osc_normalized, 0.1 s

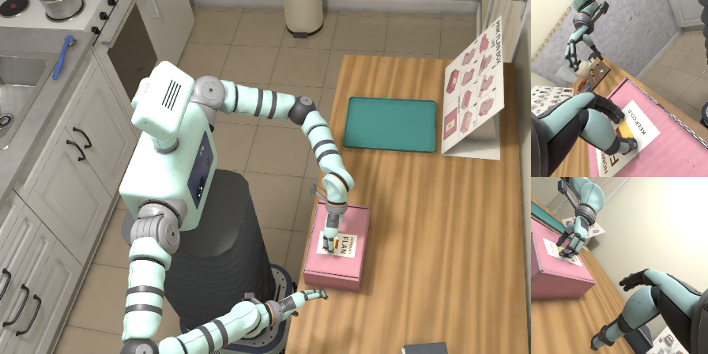R 413 -265 1012, 42 28 -86, 73 47 50, 81, tips 13 -11 103, 18 89 104, 4 89 105. L 438 -34 954, 0 0 -100, 2 100 0, 36, tips 13 -15 105, 18 -64 105, 4 -63 105. Base. Camera 601 -829 2454, -22 54 -81, 97 20 -13

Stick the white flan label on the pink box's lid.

[0.002, 0.000, -0.001, 0.000, 0.000, 0.000, -1.00, 0.000, 0.000, 0.000, 0.000, 0.000, 0.000, 0.000, 0.000, 0.000, -0.017, 0.005, 0.030, 0.000, 0.000, 0.000, 0.10, 0.000, 0.000, 0.000, 0.000, 0.000, 0.000, 0.000, 0.000, 0.000, 0.000, 0.000, 0.000]
